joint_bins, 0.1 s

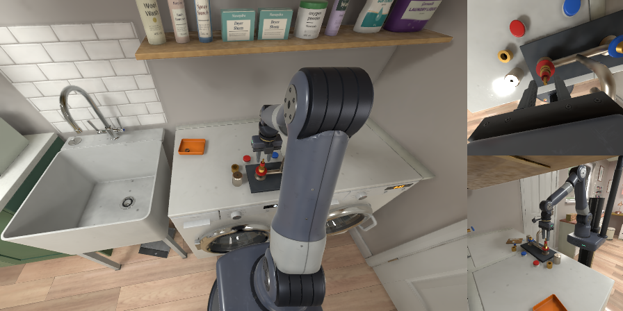R joints 9 31 92 0 57 -6, 482 -68 150, 0 0 -100, -5 -100 0, 35. Torso joints 548. Camera 18 140 722, 66 -11 -75, -17 -99 0

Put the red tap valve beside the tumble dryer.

128 132 130 128 122 128 82 128
